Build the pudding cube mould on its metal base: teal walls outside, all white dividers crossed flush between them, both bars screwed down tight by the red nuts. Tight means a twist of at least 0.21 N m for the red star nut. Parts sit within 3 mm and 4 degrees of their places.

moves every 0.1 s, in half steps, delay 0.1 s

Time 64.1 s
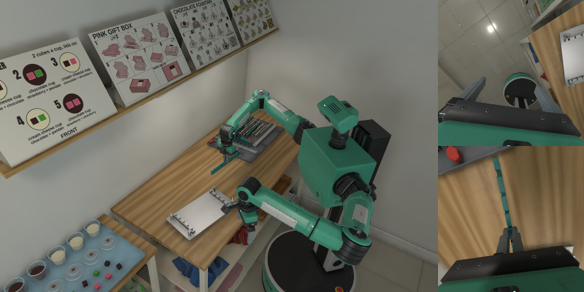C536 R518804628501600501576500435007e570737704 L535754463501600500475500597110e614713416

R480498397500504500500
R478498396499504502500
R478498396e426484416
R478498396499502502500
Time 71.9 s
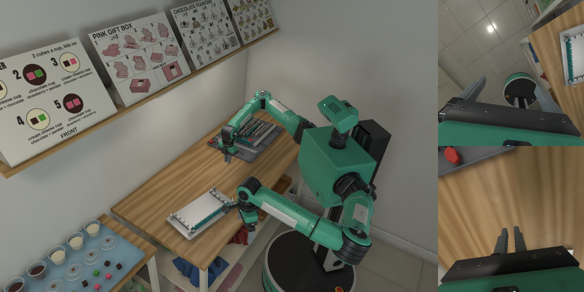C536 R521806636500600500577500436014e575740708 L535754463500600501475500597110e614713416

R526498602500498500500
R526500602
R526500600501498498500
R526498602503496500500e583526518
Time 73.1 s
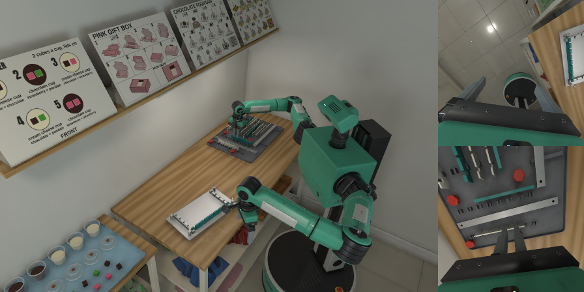C536 R537806706500600500580500441014e628755721 L535754463500600500475500597110e614713416

R526498605503498500500e525508497
R526498605502498501500e520504498
R526498602502496501500e514502498
R526502602e508500499
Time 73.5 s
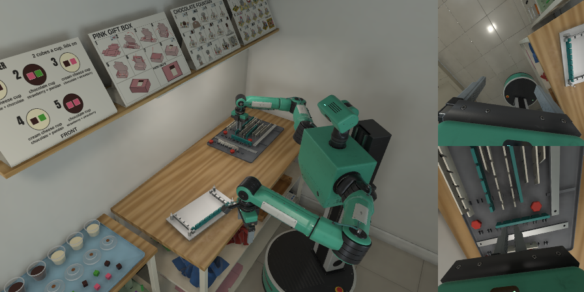C536 R542807729500600500581500442014e635757720 L535754463500600500475500597110e614713416

R525508597503498500500e500500500
R523516590
R520522577502498501500
R517526559
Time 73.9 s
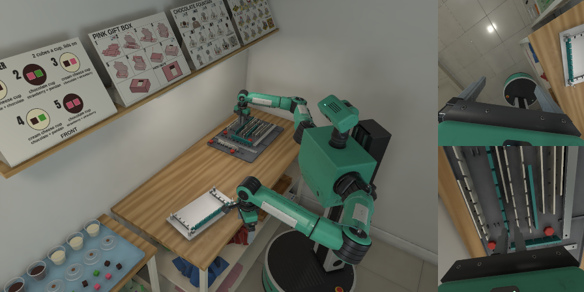C536 R547810750500600500582500443014e636757720 L535754463500600500475500597110e614713416

R510526539
R507520521
R504512508
hold
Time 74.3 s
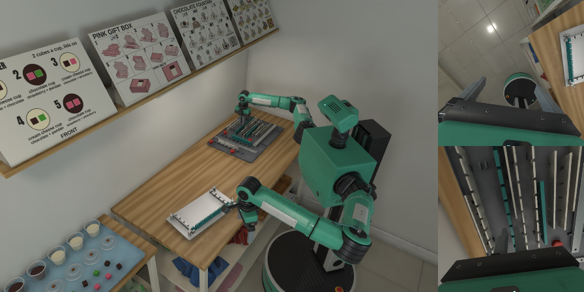C536 R549815758500600500583500444014e635756721 L535754463500600500475500597110e614713416

hold
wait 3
R501496496
hold
hold
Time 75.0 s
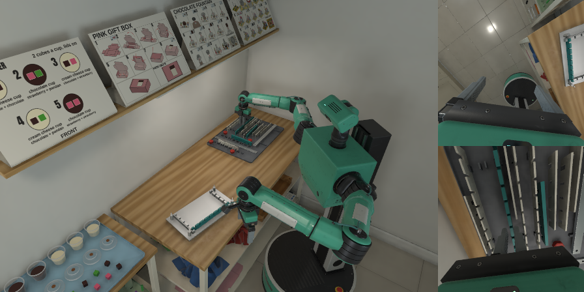C536 R549816758500600501583501444014e635756721 L535754463500600500475500597110e614713416

hold
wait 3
R503518500500498500500e494506501
R503540500501498498500e493510499
R502540501
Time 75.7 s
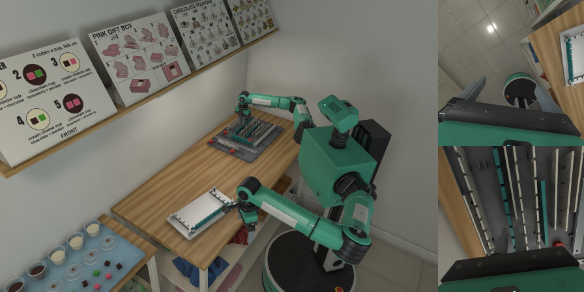C536 R549817757500600501583500444014e635757720 L535754463500600500475500597110e614713416

R502530501
R504514498
hold
hold
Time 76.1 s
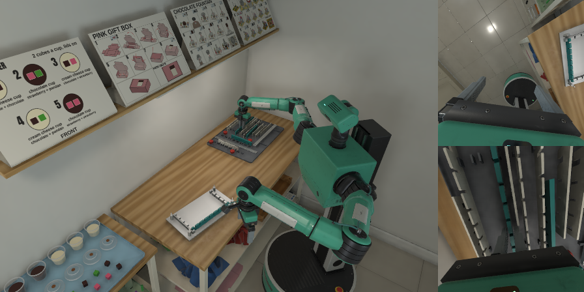C536 R549825758501600501583500445014e634757720 L535754463500600500475500597110e614713416

R501498498500500500486
hold
hold
hold
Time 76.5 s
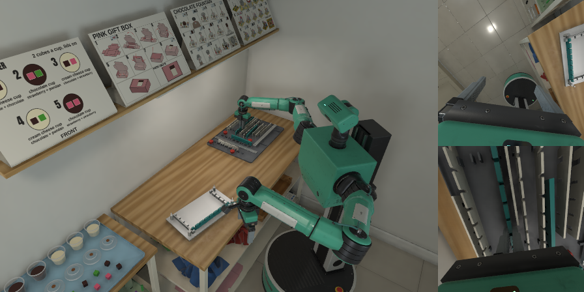C536 R549825758501600501583500445008e633757720 L535754463500600500475500597110e614713416

R503492500
R503470500
R500444497
R493426479e503498500
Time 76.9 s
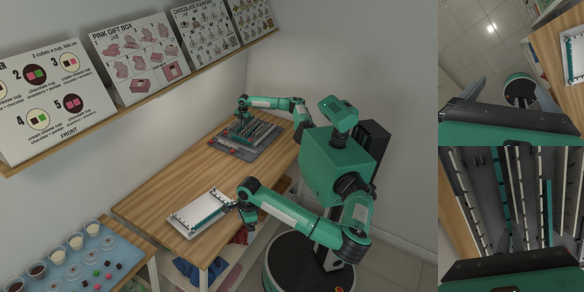C536 R549821758501600501583500445008e634757720 L535754463501600500475500597110e614713416

R485420458
R474438433500502500500
R466460414e486496502
R464478405498502499500e480498502
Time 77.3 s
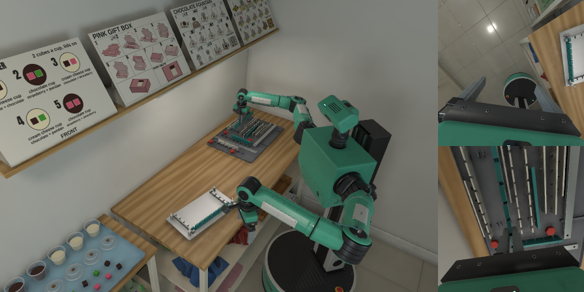C536 R544806747500600502583501444008e634756721 L535754463500600500475500597110e614713416

R462488400497504500500e475496503
R461494398e470496502
R463496402500502500500e463496501
R463496402500502500500
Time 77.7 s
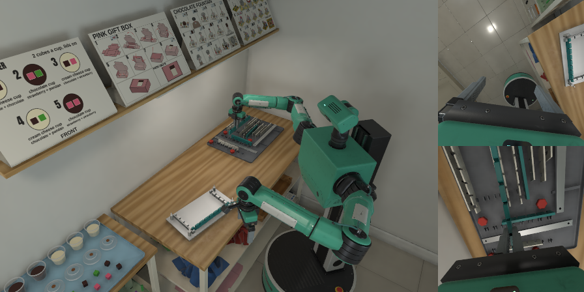C536 R536804725500600501582500442008e630755721 L535754463500600500475500597110e614713416

R463498402
R463498402499504502500
R462498400
R463496402498502499500
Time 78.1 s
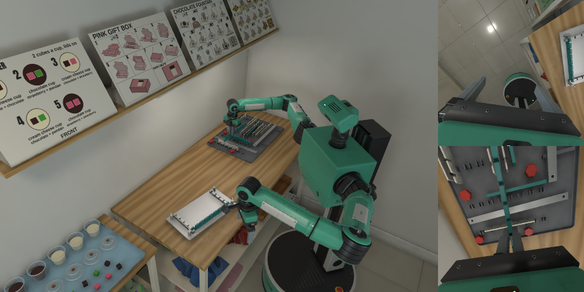C536 R527805703500600501580501440008e620752721 L535754463501600500475500597110e614713416

R463496402498502499500
R463496402500502500500
R464496405500504500500
R464496405
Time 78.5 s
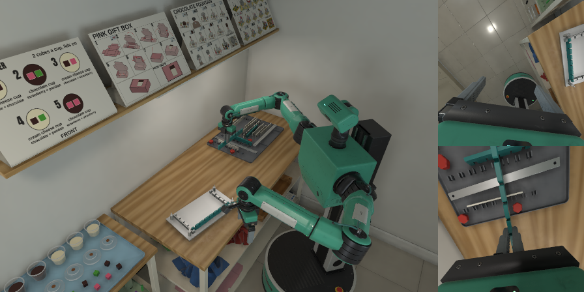C536 R518804681501600501579500439008e605747720 L535754463501600500475500597110e614713416

R465498403500502500500
R463496402
R463496402499502502500
R462498403499504502500e416476458
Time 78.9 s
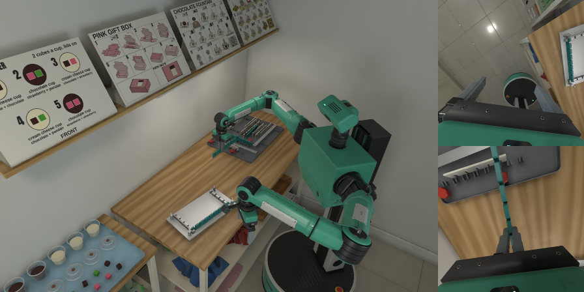C536 R510804660501600501578500438008e588743714 L535754463500600500475500597110e614713416

R462496403e412474453
R462494403502502501500e413474446
R464500405500504500500e416478441
R461496405
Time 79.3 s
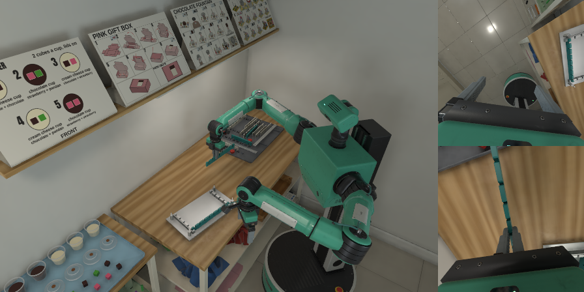C536 R501805638500600501577500436008e569737704 L535754463501600500475500597110e614713416

R460494402500502500500
R463498402
R462498403500502503500
R462498403500504503500
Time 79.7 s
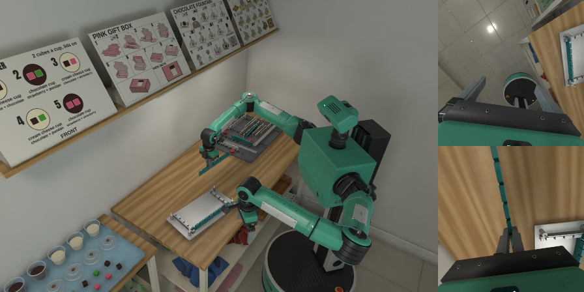C536 R493804616501600501575500434008e553734689 L535754463500600500475500597110e614713416

R462496403499504502500e438490415
R462498403
R461496405499502502500
R464498405
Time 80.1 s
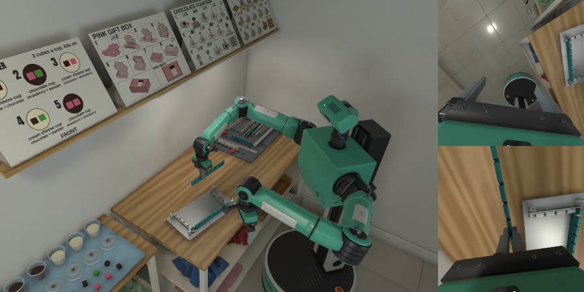C536 R484804595501600501574500433008e539733671 L535754463500600500475500597110e614713416

R462496403502502501500
R461498405502504501500
R462498406
R465498413499502502500
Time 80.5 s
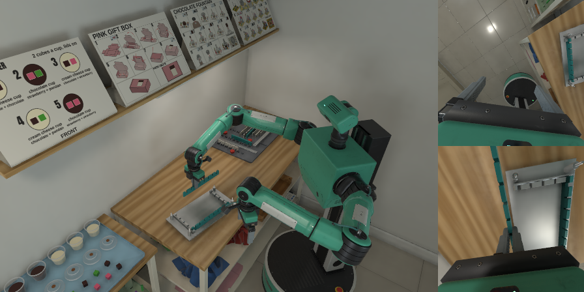C536 R475804573501600501572500431008e530734650 L535754463500600500475500597110e615713416

R468500421
R476504437500502503500
R484504456
R491502480
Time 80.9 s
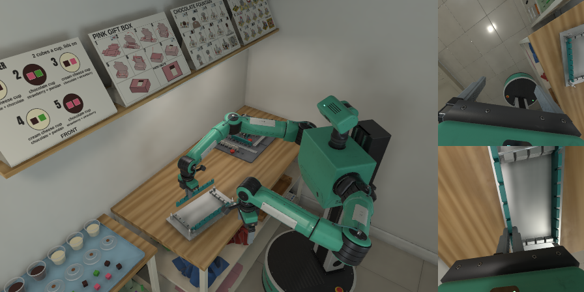C536 R469805557501600501571501430008e526736631 L535754462500600501475500597110e615713416

hold
hold
hold
hold
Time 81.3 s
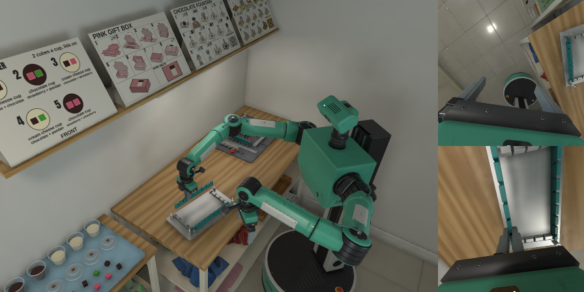C536 R468806555500600501571501430008e526737627 L535754463500600501475500597110e615713416

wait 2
R502498504
hold
R502498504
hold
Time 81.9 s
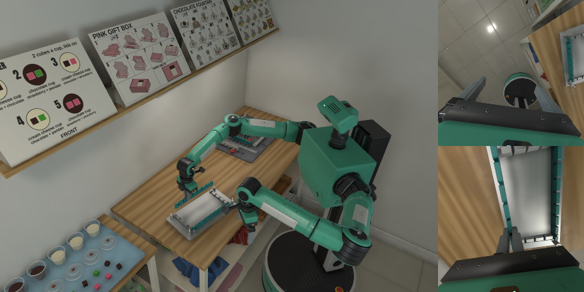C536 R468806555500600501571501430008e526737628 L535754463500600501475500597110e615713416

hold
R501500496
R499502494
R501500496
hold
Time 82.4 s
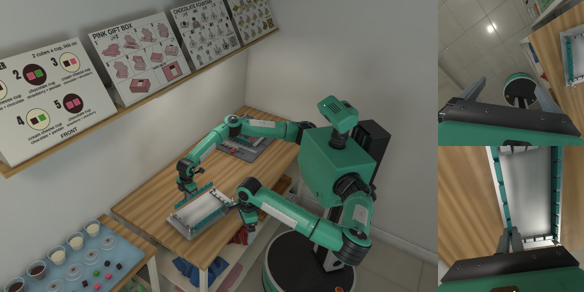C536 R468806554500600501571501430008e526737627 L535754463500600501475500597110e615713416

hold
hold
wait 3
R502514501e500504490
R503532500
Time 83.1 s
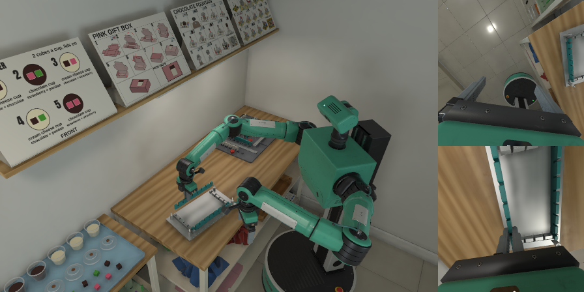C536 R468806554500600501571501430008e526737626 L535754463500600501475500597110e615713416

R503536500497500500500
R502536501
R503530502
R503522502
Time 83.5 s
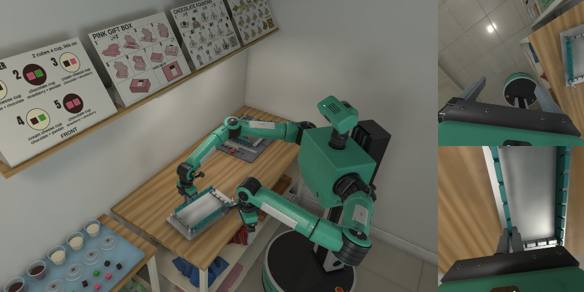C536 R468814554500600500571500430008e525741626 L535754463500600501475500597110e615713416

R502514501
R502512501
R502512501
R502514501
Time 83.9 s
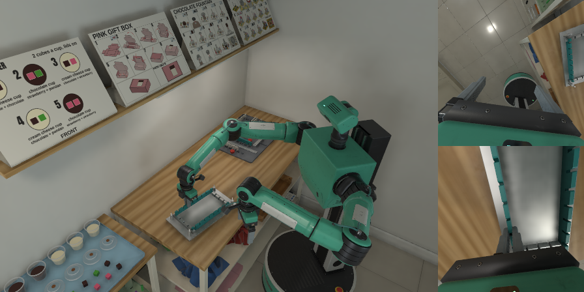C536 R468818554500600500571500430008e525743626 L535754463500600501475500597110e615713416

R502516501
R502518501
R502520501
R500512500
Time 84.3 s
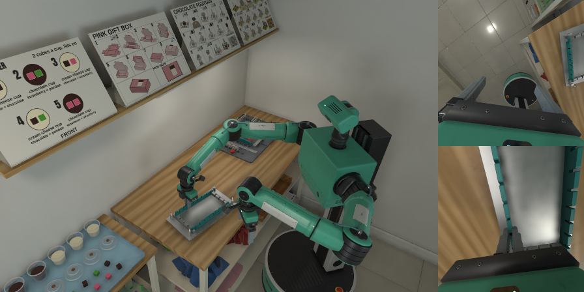C536 R468821554500600500571500430008e525744625 L535754463500600501475500597110e615713416

R502500501
hold
hold
hold
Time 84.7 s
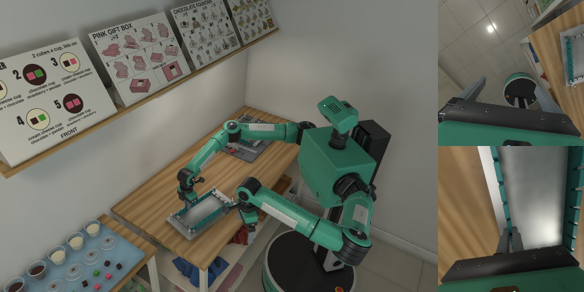C536 R468822554500600500571500430008e525745625 L535754463500600501475500597110e615713416

R502502501500500500512
hold
hold
hold
R503482502
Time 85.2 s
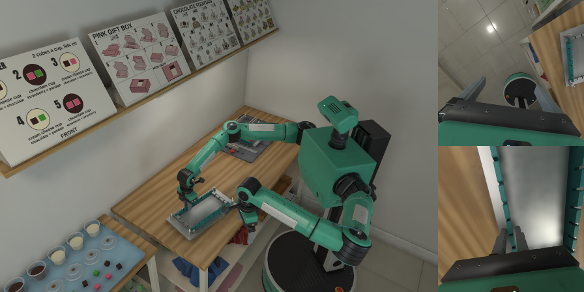C536 R468823554500600501571500430020e525745624 L535754463500600501475500597110e615713416

R503454502
R509436515
R522430540
R536444567500500500496
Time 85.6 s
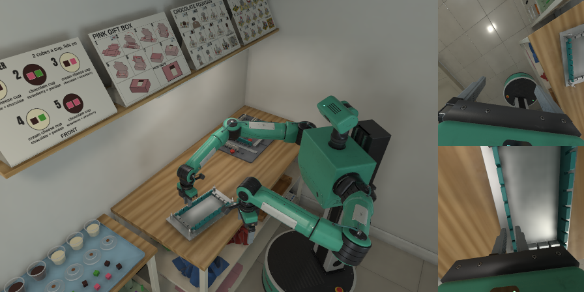C536 R469815555500600500571500430020e525741627 L535754462500600501475500597110e615713416

R545466585500498500500
R549486595
R551494597500498497500
R552500598500498497500
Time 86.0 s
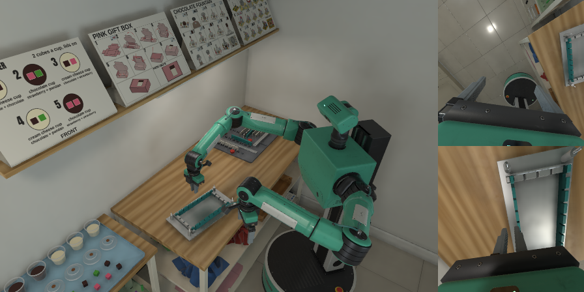C536 R477806572499600500572501430016e529735648 L535754463500600501475500597110e615713416

R554500596501498498500e539494590
R554500596501498498500e546492590
R554498596500496497500
R552500595
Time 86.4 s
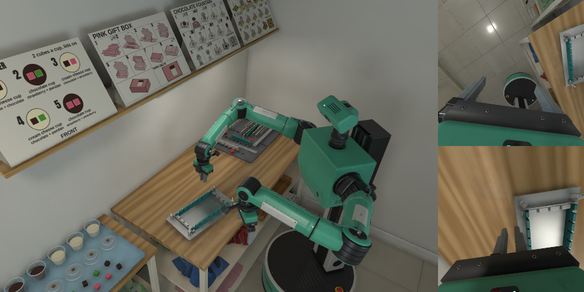C536 R488806593499600500573501432016e538733670 L535754463500600501475500597110e615713416

R551500597
R550500594500498500500
R552498595500496500500
R553498594
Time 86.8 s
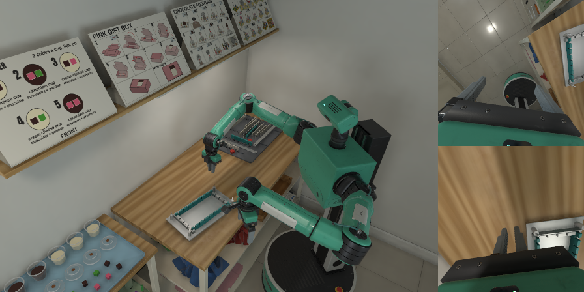C536 R498806614499600500574500433016e552735689 L535754463500600501475500597110e614713416

R552498592501498498500
R552500592
R550500594501498498500
R550498594500496500500
